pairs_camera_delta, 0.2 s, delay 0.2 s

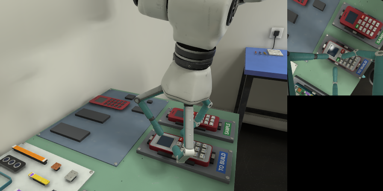R 61 110 421, -7 81 59, 89 32 -33, 44, tips 0 -28 170, 24 14 169, -24 14 169. Base. Camera 1105, -1 -90 -43

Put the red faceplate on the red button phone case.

position x=-53 y=-88 z=+35 rotation rx=-5.2 ry=+25.3 rz=+15.2 grip=+45 thumb thumb_x=+0 thumb_y=-21 thumb_z=+29 index index_x=+22 index_y=+12 index_z=+30 middle middle_x=-22 middle_y=+12 middle_z=+30
